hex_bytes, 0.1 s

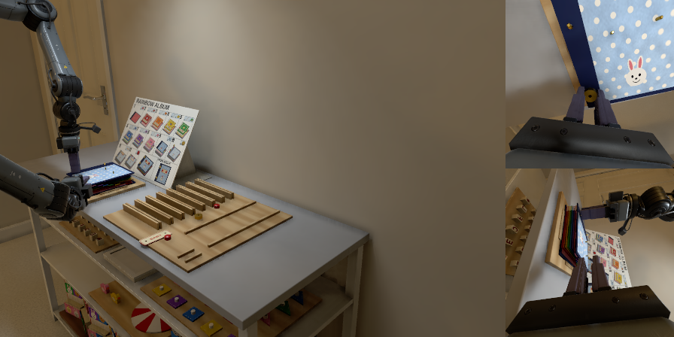R -537 472 1195, -9 5 99, -6 -100 5, 13. L -641 485 1372, -1 100 0, 33 1 -95, 22. Base. Camera 555, 0 34 94, 100 1 0

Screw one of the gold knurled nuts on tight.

800800800800800800DBE7FE7FA800801801A3DCE7800800800
